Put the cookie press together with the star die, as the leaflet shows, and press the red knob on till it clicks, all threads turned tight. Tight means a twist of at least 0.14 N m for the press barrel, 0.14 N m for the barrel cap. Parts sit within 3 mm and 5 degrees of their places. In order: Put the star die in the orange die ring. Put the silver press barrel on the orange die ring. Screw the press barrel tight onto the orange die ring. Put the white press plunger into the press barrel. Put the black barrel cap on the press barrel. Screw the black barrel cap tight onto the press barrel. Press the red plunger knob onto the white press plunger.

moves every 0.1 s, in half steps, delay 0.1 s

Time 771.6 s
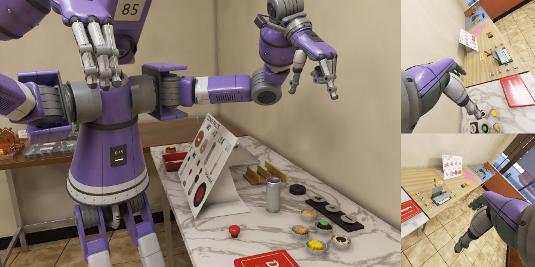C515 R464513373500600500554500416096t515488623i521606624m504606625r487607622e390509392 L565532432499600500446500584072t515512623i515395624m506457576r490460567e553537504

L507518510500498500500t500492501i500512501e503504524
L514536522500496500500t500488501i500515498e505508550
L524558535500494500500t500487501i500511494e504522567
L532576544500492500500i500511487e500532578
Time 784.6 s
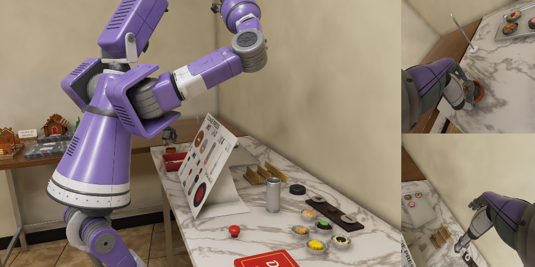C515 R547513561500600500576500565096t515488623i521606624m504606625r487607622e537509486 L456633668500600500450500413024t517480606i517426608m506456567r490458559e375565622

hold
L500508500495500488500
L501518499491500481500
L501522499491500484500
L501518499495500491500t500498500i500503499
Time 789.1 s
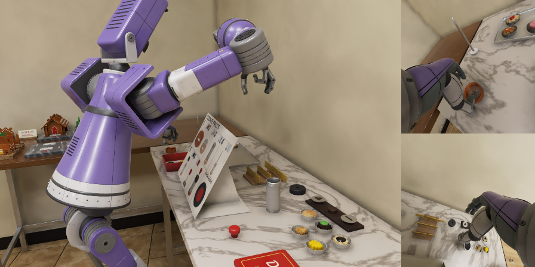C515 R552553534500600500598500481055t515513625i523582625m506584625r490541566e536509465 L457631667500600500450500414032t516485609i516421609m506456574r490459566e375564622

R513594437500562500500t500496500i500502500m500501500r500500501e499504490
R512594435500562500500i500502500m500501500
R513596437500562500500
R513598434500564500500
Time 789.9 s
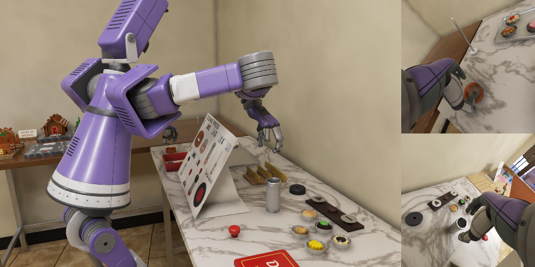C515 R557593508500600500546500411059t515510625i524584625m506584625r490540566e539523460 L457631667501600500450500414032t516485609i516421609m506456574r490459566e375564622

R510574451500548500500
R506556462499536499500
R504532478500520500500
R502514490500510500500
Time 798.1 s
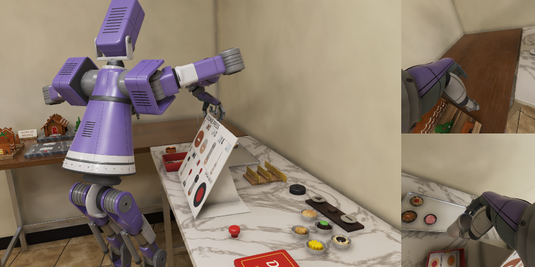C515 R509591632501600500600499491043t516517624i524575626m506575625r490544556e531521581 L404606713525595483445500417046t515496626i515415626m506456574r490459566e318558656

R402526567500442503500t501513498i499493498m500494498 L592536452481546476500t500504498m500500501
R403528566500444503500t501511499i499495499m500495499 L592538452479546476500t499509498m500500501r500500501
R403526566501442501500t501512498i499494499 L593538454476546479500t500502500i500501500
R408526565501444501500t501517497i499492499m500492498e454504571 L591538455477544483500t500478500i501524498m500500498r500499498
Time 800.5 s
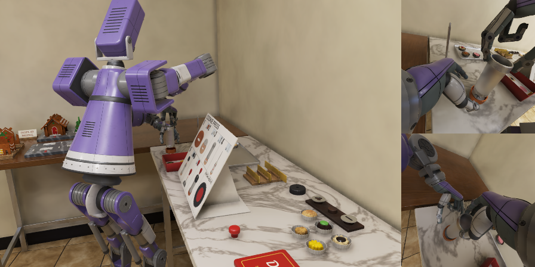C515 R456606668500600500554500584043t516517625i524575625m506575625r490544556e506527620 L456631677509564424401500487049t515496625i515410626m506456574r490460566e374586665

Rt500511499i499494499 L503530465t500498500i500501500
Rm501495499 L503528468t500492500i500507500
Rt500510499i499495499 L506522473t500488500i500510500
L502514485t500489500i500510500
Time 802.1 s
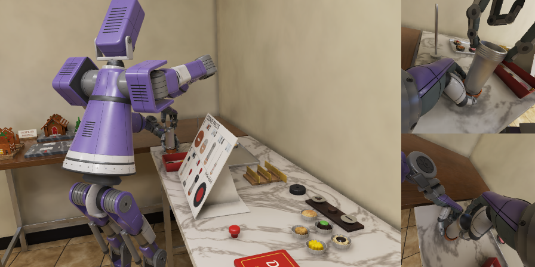C515 R457611668500600500554500584043t516517624i524575625m506575625r490542559e506529620 L456638669509564424401500487033t515485625i515420626m506456564r490458557e372590661

R500512500500524500500t502528493i499486497m500487496r500501498 Lt500489498i501513498m500499498
R500504500500548500500t501525495i499487498m500488497r500501498 Lt501479496i502522496m500499500r500500501
R500502500500574500500t502521496i499490498m500490497r500501498e454520533 Lt503466491i504534491m500500502
R500502500500596500500t502518497i498492499m500492498 Lt504454483i506546483m500500501
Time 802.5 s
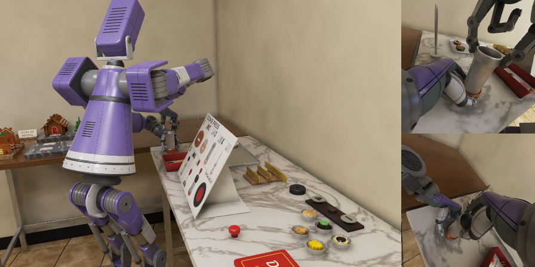C515 R457612668499600500580500560043t515517624i524574625m506575625r490543557e500533625 L456638669509564424401500487032t515485624i515420625m506455564r490458557e372591661

R500502500500602500500t502513498i498494499m500494499 Lt504456484i506544484r500499499
R500502500499604499500t502510498i499496499m500496499r500500499e443526530 Lt504459486i505542486m500499499
R500502500499606499500t502508499m500496499e441510527 Lt503465490i504537489
R499502501500606500500r500499500e452512519 Lt502472493i504530493m500500498
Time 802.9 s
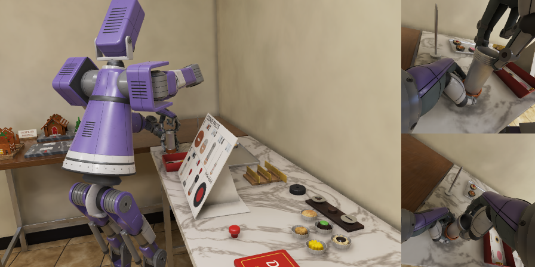C515 R457612668500600500599500487044t515516624i524575625m506576625r490543556e488538631 L456638669509564424401500488032t515484624i513420625m506455564r490457556e372591661

R499502501501606501500t502513498i499493499m500494498r500499501e471536510 Lt501480496i504522496r500500499
R500502500500604500500t502521497i499490499m500490498e484552503 Lt501485498i504517498
R500502500500606500500t503525495i498487498m500488497 Lt501488499i503513499
R500502500500602500500t503525495r500501500 Lt500490499i501510499
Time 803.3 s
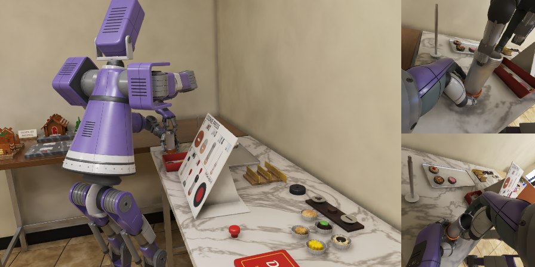C515 R457612668500600500552500415043t515518624i524575625m506575625r490542557e484546633 L456638669509564424401500487033t515486625i516420625m506455562r490457555e372590661

R501502501500604500500t503521496i498489498m500489497r500501499e509504498 Lt501485498i501514498m500500501r500500501
R501502501501606501500t502516497i499491498m500491498 Lt501476495i502524495m500500502
R501502501501606501500t501513498i499492499m500493499e542504484 Lt503464490i504536490r500500502
R503502500501604501500t501512498i499493499m500494499 Lt504458486i505542486r500500501
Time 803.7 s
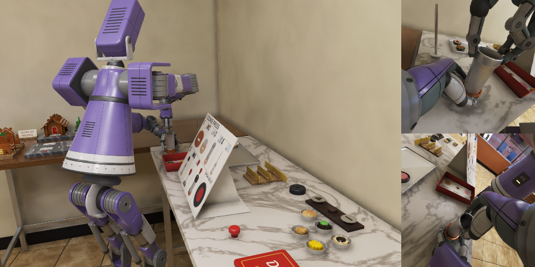C515 R457612667500600500485500401043t516517624i524575625m506575625r490543556e489548631 L456638669509564424401500487032t515485624i515421625m506455564r490457556e371591661

R503502500500604500500t501511498 Lt504459487i505540487m500500499
R501502501500606500500i499493499 Lt503462489i504537489r500500499
R501502501503604500500e582516442 Lt503468491i501533491
R506504500503604500500t502516498i499491499m501491498 Lt502472494i498530493
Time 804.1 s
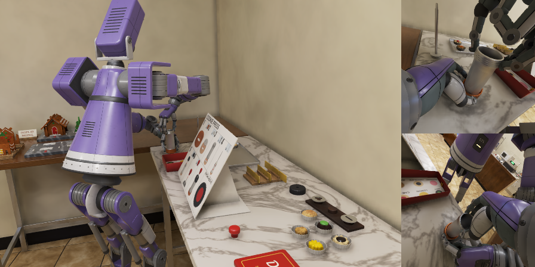C515 R456612668501600500419500441044t515517624i524575625m506575625r490543556e504550621 L456638669509564424401499487031t514484624i516420625m506455563r490457556e372590661

R503502500501600501500t502519496i499490498m501491497 Lt503478496i501523496
R500502500501594501500t501515498i499492499m500493498 Lt502484497i501518497
R500502500503578500500t500505500i499498500m499498500 Lt502488498i501514498
R500502500501558501500t500499500i500501500m499501500 Lt502490499i501512499
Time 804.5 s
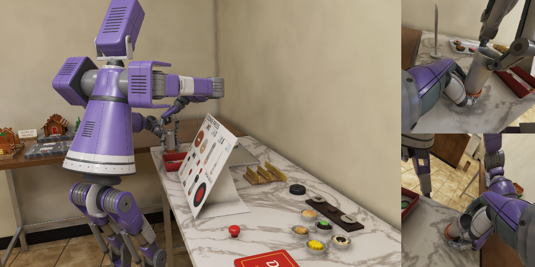C515 R457612668501600500400501506044t516516624i524575625m506575625r490543556e518550608 L456638669509564424401500487033t515485624i514420625m506455563r490457556e372590661

R500502500501532501500t500499500i500502500m500502500 Lt502484498i502518498
Rt500498500i500502500m500502500 Lt503474494i503528494m500500501r500500501
Rt500498500i500502500m500503500 Lt504461488i505539488
Rt500495500i499506500m500506500r500499502
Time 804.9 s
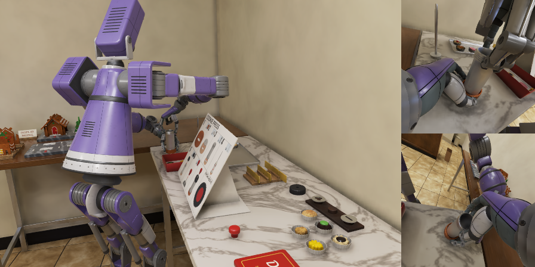C515 R457612668500600500402500520050t515513625i524578625m506579625r490543556e520549605 L456638669510564424401500487032t515484624i514421625m506455564r490457557e372590661

Rr500499505 Lt503464490i505535490m500500499r500500499
Ri500504500r500497506 Lt503469492i505531492
R501500501500496500500t500499500r500498506 Lt502476495i504524495
R501500501500466500500r500499505 Lt501485498i502516498
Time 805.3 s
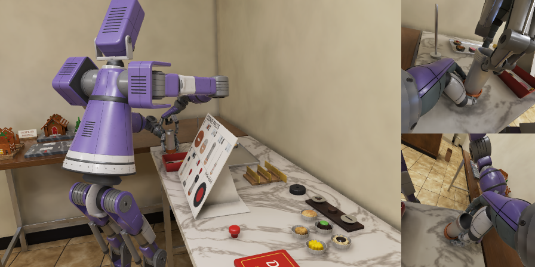C515 R457612668500600501402500519058t515510625i524583625m506583625r490540562e520549605 L456638669510564424401500487032t515485624i515421625m506455563r490457556e372590661

R500500500499428499500 Lt501488499i501512499
R497500500499406499500r500500502 Lt501491499i501510499
R499500501500398500500 Lt501489499
R500500500500394500500 Lt501482497i502517497m500500501r500500501
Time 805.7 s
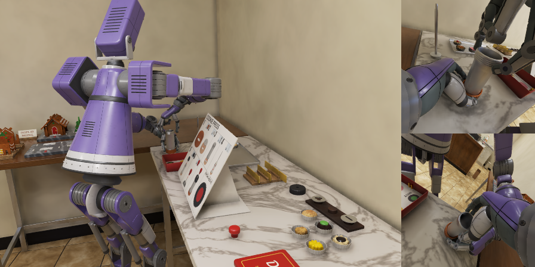C515 R457612668500600501410500456058t515510624i524583625m506583625r490540566e508552617 L456638669509564424401500487033t515486625i515420626m506455563r490457556e372590661

R499500499499394499500 Lt502472494i503527494m500500502
R497500500500394497500 Lt503461488i504537489m500500501
R499500501500392497500
R500500500500390497500 Lt503464490i504535490m500500499r500500499
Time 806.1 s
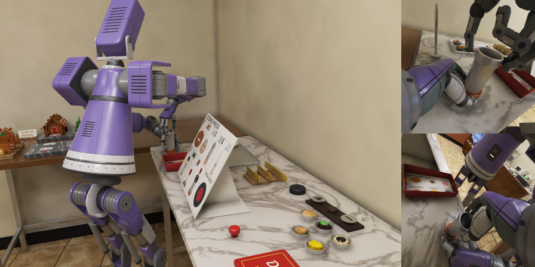C515 R457613668499600500470500405058t515510624i524583625m506583625r490540566e491550629 L456638669509564424401500487031t515484624i515421625m506455564r490457557e372590661

R500498500501392499500e451472526 Lt502468492i503531492
R501498501501392499500e468482515 Lt501474494i502526494
R503500500500394497500e484496506 Lt501481497i501519497
R500502500500392497500 Lt501486498i502514499m500499499
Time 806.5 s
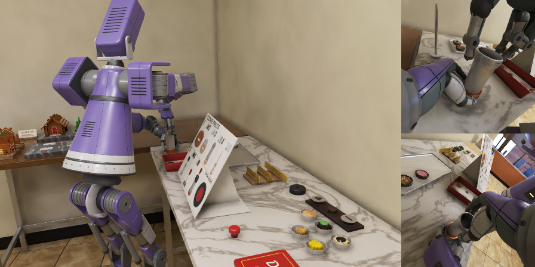C515 R457612668499600500549500413058t515510624i524583625m506583625r490540566e484547632 L456638669510564424401500487032t515485625i514421625m506455563r490457556e372590661

R499500501501394499500 Lt501489498i502511499
R500500500500396500500 Lt500490499i501509499
R501500499499396499500 Lt501486498i501514498m500501501r500500501
R500500500500396500500 Lt502477496i502523496m500501502
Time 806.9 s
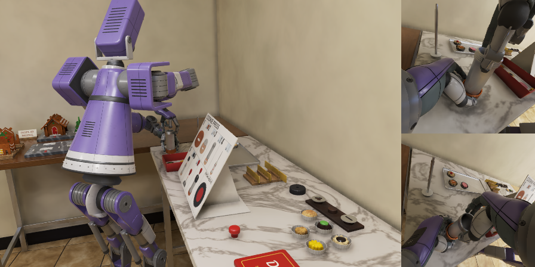C515 R457613668500600500597500475058t515510624i524583625m506583625r490540566e487541632 L456638669510564424401500487033t515486624i515420625m506455563r490457556e372590661

R500500500500396500500 Lt503464490i504535490
R500498500500396500500 Lt504461489i505537489
R500498500500394500500t500502500i500498500m501498500 Lt503463490i504535490m500500499
R500500497500400500500t500505500i500495500m501495500 Lt503467491i503532491r500500499
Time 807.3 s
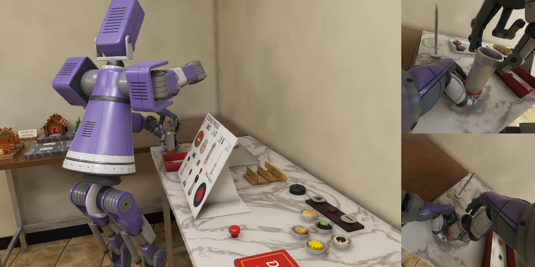C515 R457612668500600500585500553058t515510625i524583625m506583625r490540566e497532626 L456638669510564424401500487031t515484624i517421626m506455564r490457557e372590661

R500500497500412500500m500495500 Lt502472493i501528493
R500500500500444500500t499504500i500495500m500495500 Lt502478496i503522496
Rt499504500i500495500m500495500 Lt501484498i502516498
R499500501500518500500t500504500 Lt501488499i502512499
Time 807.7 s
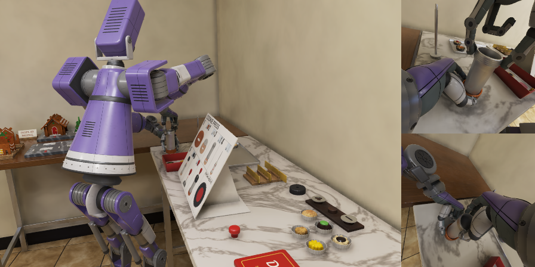C515 R457612668500600500556500583046t515514625i524576626m506576625r490540566e505528621 L456638669510564424401500487033t515485625i515421625m506455563r490457556e372590661

R501500501500546500500t501513498i499494499m500495498r500500499 Lt500490499i501510499
R501502501499574501500t503529493i498488497m499488496r500500497 Lt500488498i501511499
R500502500500594500500t504542486i498481495m499481493 Lt501481497i502518497r500500501
R500502500500604500500r500500497 Lt502471494i503528494m500500501
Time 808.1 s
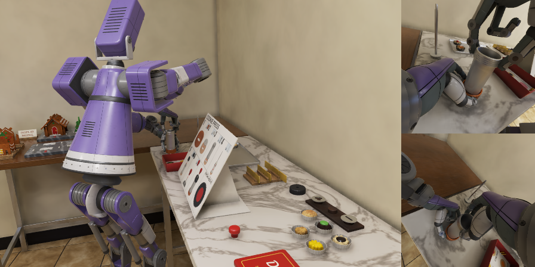C515 R457613668500600500593500538042t515518624i524574625m506575625r490540563e497534627 L456638669509564424401500487032t515485624i515420626m506455563r490457556e372590661

R499500501500604500500t504540486i498478494m500479493r500500497 Lt503462489i505538489
R500500500499606499500t504536489i498481495m500481494e446516524 Li504537489m500499500
R500502500499606499500t503530492i498485497m500484496r500500497 Lt503465490i503536490r500500499
R499500501500604500500t503522495i498489498m500489497 Lt502466490i501534490
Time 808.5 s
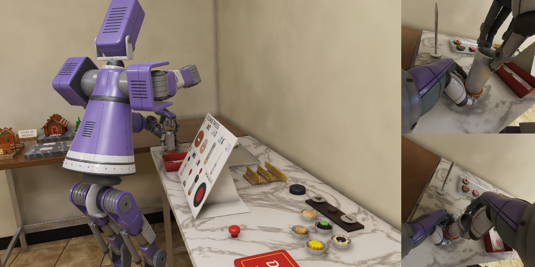C515 R457613668500600500595500469042t514517624i525574625m506575625r490540560e486540632 L456638669509564424401499487032t515484624i516421626m506455563r490457556e372590661

R500500500501602501500t502515497i498493499m500492498r500501497e484548503 Lt503471493i503530493m500500499
R501502501501602501500t502511498i499494499m500493499 Lt502478496i501522496
R500502500500606500500t501508499i499495499m500495499r500501498 Lt502484498i501516498
R500502500500604500500t502510499m500494499r500501499e509508498 Lt502488498i501513498
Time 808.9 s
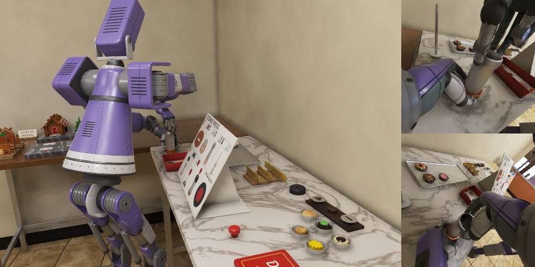C515 R457613667500600499544500410044t515516624i524575625m506576625r490541557e483549632 L456638669509564424401500487033t514485625i515421625m506455563r490457556e372590661

R501502501503604500500t502516498i499491499m500491498r500501500e523486495 Lt502490499i501510499
R501500501503602500500t502526494i498487497m499486496 Lt502489499
R503500503503602500500t503534490i498482496m499482495 Lt502481497i501518497m500501501r500500501
R501502501500604500500t503533491i498483496m500484495r500501499 Lt503470493i503528494m500501502
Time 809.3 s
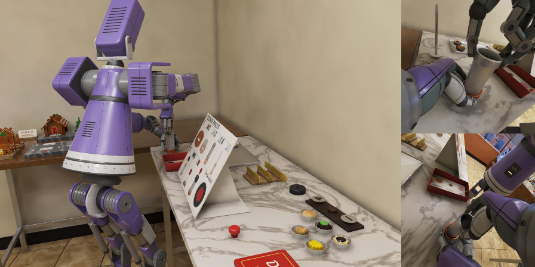C515 R457613668500600500458500409042t516517624i524574625m506575625r490542557e491548629 L456638669510564424401500487032t515485624i515421625m506455563r490457556e372590661

R501502501500604500500t502530492i498485497 Lt504463489i504535490m500500501
R503502500503604500500t502527493i498487497m500487496 Lt504465490i504534491
R503502500503604500500t501522495i498489498m500489497 Lt504468492i504531492r500500499
R503502500501600501500t501517497i498491499m500491498 Lt503473494i504527494m500500499
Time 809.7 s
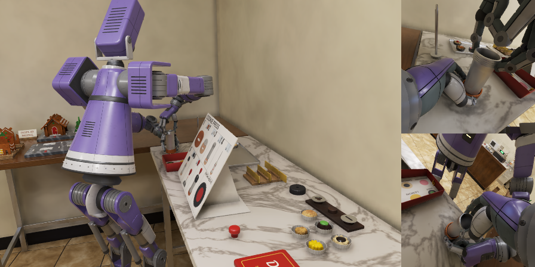C515 R457613668500600499406500465042t515517624i524574625m506575625r490543556e508550618 L456638669510564424401500487032t515484624i515421625m506455564r490457556e372590661

R503502500503592500500t501513498i499494499m500494499 Lt503478496i503522496
R501502499503578500500t500505500i500497500m500497500 Lt501484498i501516498
R501502499503560500500t500500499i500500499m500500499 Lt501488499i501512499
R500500500501536501500t500499500i500501500m500501500 Lt501490499i501510499
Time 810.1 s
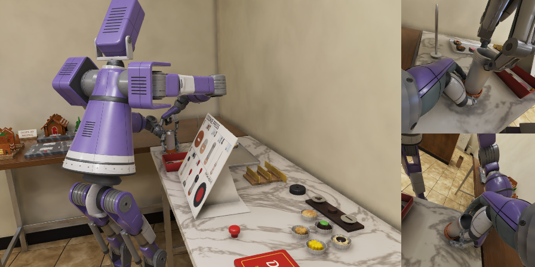C515 R457613668500600500402500518046t515515624i525575625m506576625r490543556e519547607 L456638669510564424401500487033t515485625i515420626m506455563r490457556e372590661

R500500500t500499500i500502500m500502500 Lt501487498i501514498
Rt500499500i500502500m500502500 Lt501479496i502521496r500500501
Rt500496500i500505500m500505500r500499501 Lt502470493i503530493m500500501
Rt500495500i499507500m500506500r500498505 Lt503467491i504533492
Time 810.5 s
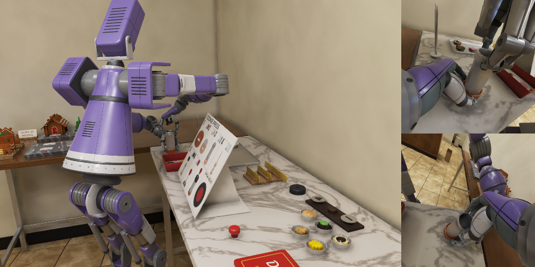C515 R457613668499600500402499520053t515512624i525580625m506580625r490542557e520547606 L456638669509564424401500487032t515485625i514421625m506455563r490457556e372590661

Rt500496500i499505500r500499505 Li504531492m501500500
R500500500500498500500t500499500r500499505 Lt502472493i503527494m500500499r500500499
R500502500500470497500r500499505 Lt502475495i503525495
R500502500500432497500r500499505 Lt501479496i502521496
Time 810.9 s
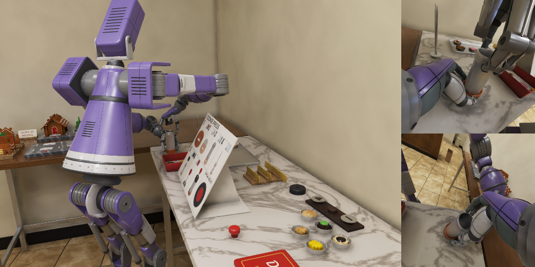C515 R457613667501600500400501504058t515510624i524583625m506583625r490541564e519548607 L456638669510564424401500487032t515485624i515421625m506455563r490457556e372590661

R499500501500406500500 Lt501484497i502516498
R499500501499396501500 Lt501488498i501512499
R500500500500394500500 Lt501489499i501511499
R499500499499392499500 Lt501485498i501515498
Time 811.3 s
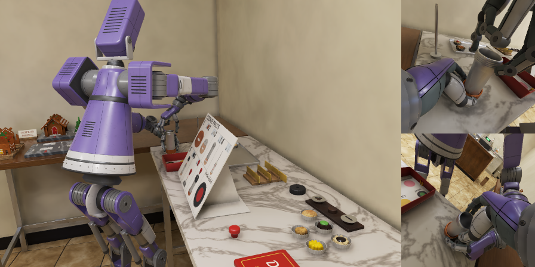C515 R457613668499600501426500433058t515510624i524583625m506583625r490540566e505550621 L456638669510564424401500487033t515485624i515421626m506455563r490457556e372590661

R500500500500392497500 Lt502476496i502523496m500500501r500500501
R500500500500392497500 Lt503467492i504531492
R500500500500394497500 Lt503469492
R500500500500394497500 Lt502471493i503528493
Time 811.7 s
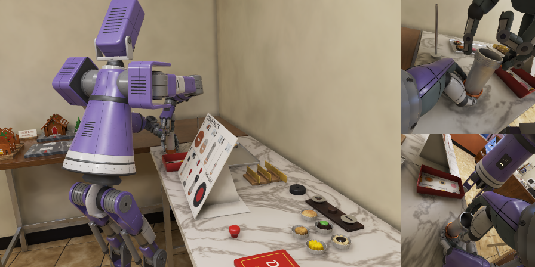C515 R457613667499600500487500401058t515510624i524583625m506583625r490540566e488549630 L456638669510564424401500487031t515484624i516421626m506455563r490457556e372590661

R501500501501392499500e465492515 Lt502473494i502527494m500500499r500500499
R501498501501392499500 Lt502476495i502525495
R500500500501392499500e497490503 Lt502479496i502521496
R500500500501394499500 Lt501484498i502516498
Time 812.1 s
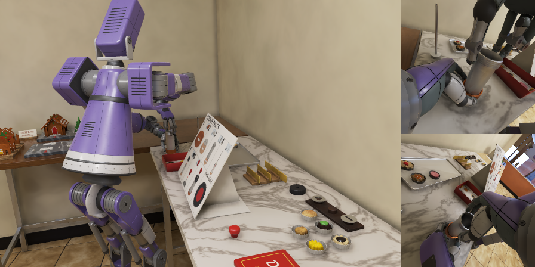C515 R457613668499600500564501423058t515510624i524583625m506583625r490540566e484546632 L456638669510564424401500487032t515484625i515421625m506455563r490457556e372590661

R499500501501394499500e510452499 Lt501486498i501513498
R500500500499396499500 Lt501487498i501512499
R501500499499396499500 Lt501485498i501514499
R501500499500396500500 Lt502479496i503520497
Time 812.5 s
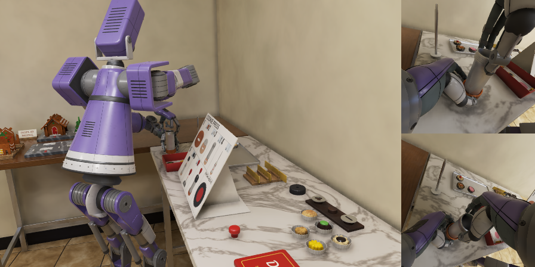C515 R457613668500600500600500493058t515510624i524583625m506583625r490540566e488537631 L456638669510564424401500487032t515485624i515420626m506455563r490457556e372590661

R500500500500394500500e549468477 Lt502472494i503528494
R500500500500396500500t500502500i500498500m500498500 Lt502473494i503527494
R499500499499400501500t500505500i500494500m500495500e564484461
R499498499500408500500e567496455 Lt502475495i502524495
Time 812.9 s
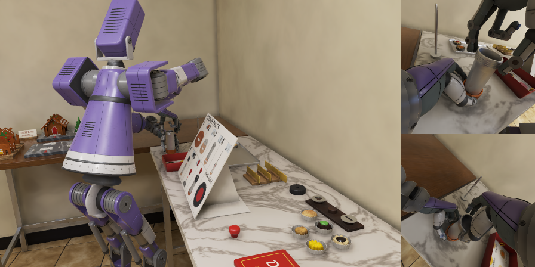C515 R457613668500600500575500566054t515512624i524581625m506581625r490540566e500531625 L456638669510564424401500487032t515484624i515421626m506455563r490457556e371591661

R500500500500438500500t500505500i500495500m500495500 Lt502477495i502523495
Rt499499500i500495500m500495500 Lt502478496i502522496
R501500501500516500500t500506499i500497500m500497499 Lt501479496i502520496
R501502501500544500500t501522496i499491499m500492498r500500498 Lt501480497i502519497
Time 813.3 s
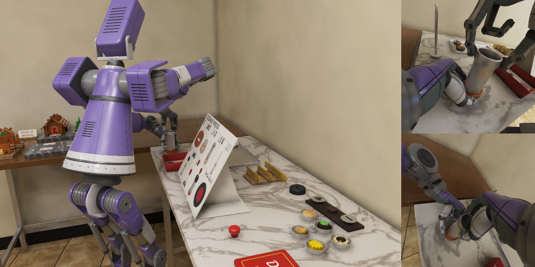C515 R457613667500600500558500581047t515514624i524575625m506576625r490540566e505531621 L456638669510564424401500487032t515485624i515421626m506455563r490457556e372590661

R500502503501574501500t503537490i498485497m499486495r500500497 Lt501481497
R500502500500600500500t504540487i498481495m499482494r500500497e443530538
R500502500500612500500t504542486i498478494m499478493r500500497 Lt501480496
R500500500500614500500t504540486m500479493r500500497e440528530
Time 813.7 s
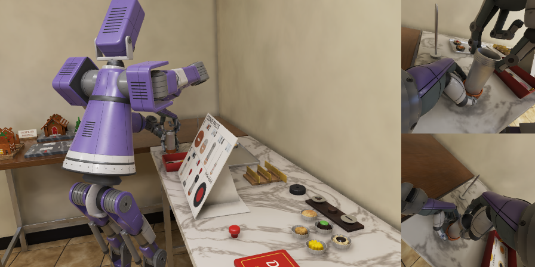C515 R457613668500600500596500527042t515518624i524574625m506576625r490541563e494538629 L456638669509564424401500487032t515484624i514421626m506455563r490457556e372591661

R500500500499616499500t504536489i498482496m500481495r500500497e441508527 Lt501479496i502521496
R499500501500614500500t504530492i498487497m500485496r500500497 Lt502477496i503523496
R499500501500612500500t503522496i498491499m500489498r500501497e477552507 Lt502477495
R500500500501614501500t503515497i498493499m500492498
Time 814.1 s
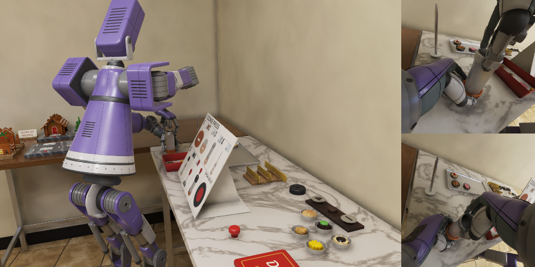C515 R457613668500600500576500435043t515517624i524574625m506576625r490541558e484544633 L456638669509564424401500487032t515485624i516421626m506455563r490457556e371591661

R500502500501612501500t502511498i498495499m500494499r500501498 Lt502476495i502523495
R500502500500612500500t501508499i499496499m500495499e503520494
R500502500500614500500i499495499r500501499e516492494
R501502501503612500500t501516498i499491499m500491498e536486486 Li502522496
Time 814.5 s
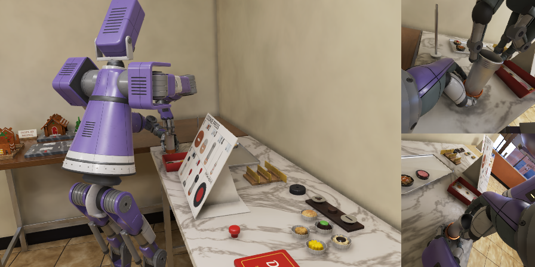C515 R457613667500600499510499401044t516516624i524575625m506576625r490542557e485548632 L456638669509564424401500487032t514485624i515421625m506455563r490457556e371591661

R503502503503612500500t502527494i498486498m500486497r500500501 Lt503477496i502521496
R501502501501612501500t503536489i498482495m500482494 Lt503478496
R501502501501614501500t503533491i498483496m500483495r500501500 Li501520496
R501504501503612500500t502529493i498485497m500485496
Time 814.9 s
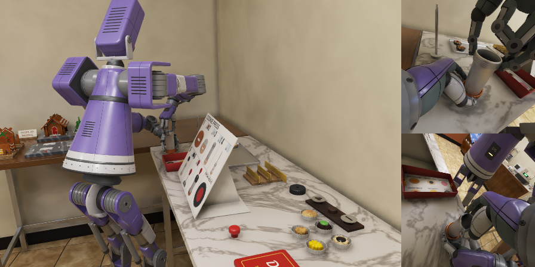C515 R457613668500600499424500435042t516517625i524573625m506575625r490543557e499549624 L456638670510564424401500487032t514485624i515421625m506455563r490457556e372590661

R503502500503602500500t502525494i498488498m500487497r500501499
R503502500503592500500t501521495i498490498m500489497
R501502501501574501500t501515497i499493499m500492498
R501502501501564501500t502511498i499495499m500494499
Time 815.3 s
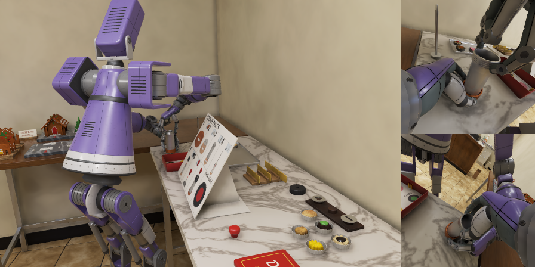C515 R457613668500600499401500488043t513517624i524573625m507576625r490543556e514548612 L456638670510564424401500487032t514485624i514421625m506455563r490457556e372590661

R503504500503552500500t505511498
R503504500501542499500t505514498i498494499m499491498 Lt503477496i503522496
R503504500501528499500t506520496i498492498m499487496 Lt503475495i503524495
Rt507528493i498488497m499484495 Lt503474495i503525495
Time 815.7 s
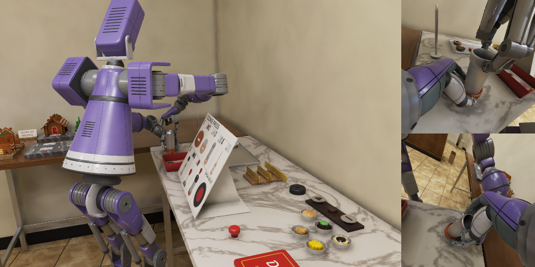C515 R457613667500600500402500520041t513518624i524572625m507576625r490543556e519546607 L456638670509564424401500488032t515485624i515421625m506455563r490457556e372590661

Rm499484495 Lt504473494i503526494
Rt507529493 Lt503473494
R501502501500502500500t507527494i498489498
R503502500501520499500t507525494i498490498m499485496
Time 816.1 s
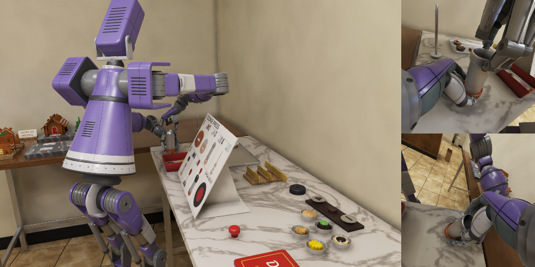C515 R457613668499600500402499521041t514518624i524572625m507576625r490543556e520546606 L456638670509564424401499488032t515484624i515421625m506455563r490457556e372590661

R503504500501540499500t506522495i498492498m499488497
R503504500501534499500t506517497i498494499m499490498 Lt503475495i502525495
Rt502510498i499498500m499492498
Rt499504500i500501501m499494499
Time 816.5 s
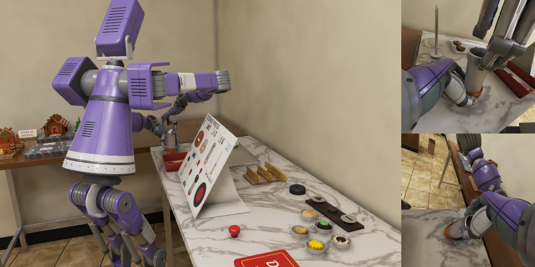C515 R456613668499600500408499540034t520523624i523568624m506576625r490543556e522543604 L456637670509564424401500488031t516484624i514420625m506455563r490457556e372590661

Rt497501500i500503501m500495499 Lt501477495i503524495
R506504500499502499500t497499501i500504501m500496500 Lt500478496i503523496
R506504500499518499500t497499500m500497500r500499502
R503504500500538497500t497499500r500498503 Li503524496
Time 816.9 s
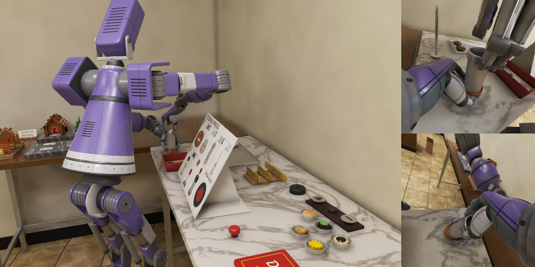C515 R457613668500600499411500546040t518519625i523572625m507576625r490543557e522542604 L457638670509564424401500487031t517484624i514420625m506455563r490457556e372590661

R500502500501532499500t497499500m500498500r500498504 Lt499477495i503525495
Rt499502500m499496499
R503500500500502500500t499508499i500497499m499494498
Rt500514498i500495499m499491498r500501499 Lt498476495i504527495
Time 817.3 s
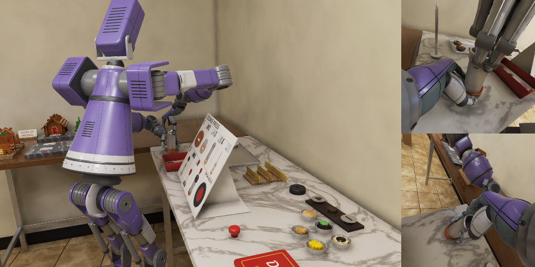C515 R457614668500600500419500558041t517518625i523572625m506576625r490541561e523539603 L457638670509564424401499487031t518483624i514420625m506455563r490457556e372590661

Rt500515497i500494499m500490497r500501497
R500500500t499515497i500494499m500488497e505520493
Rt498511498i500496500m500491498r500501497e508550485 Lt497475495i503529494
R500500500t498507499i500498500m500492499e507566481 Lt498471493i503533492
